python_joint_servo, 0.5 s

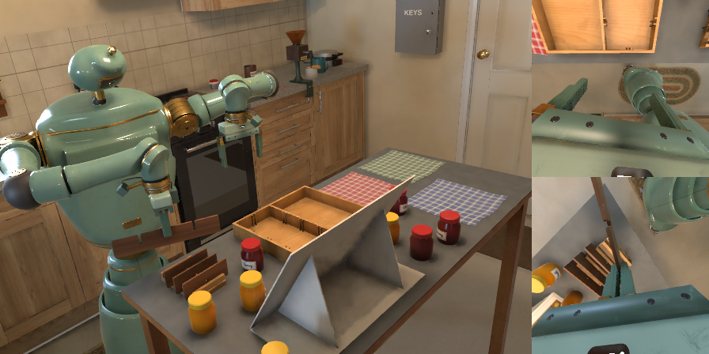R joints 99 7 -85 90 128 -116 41, 458 36 136, 1 1 -100, -99 17 -1, 4. L joints 159 80 -128 135 153 -121 95, 325 338 217, 0 0 -100, 0 -100 0, 110. Torso joints 296. Base. Camera 1498 -209 716, -81 43 -40, 50 86 -9
right.servo_j([1.731, 0.124, -1.486, 1.573, 2.236, -2.017, 0.720])
right.gripper.move(0.004)
left.servo_j([2.769, 1.388, -2.239, 2.355, 2.670, -2.120, 1.662])
left.gripper.move(0.110)
torso.move(0.296)
base.move(0.000, 0.000, 0.000)

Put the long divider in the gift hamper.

right.servo_j([1.808, 0.158, -1.554, 1.631, 2.274, -1.936, 1.048])
right.gripper.move(0.000)
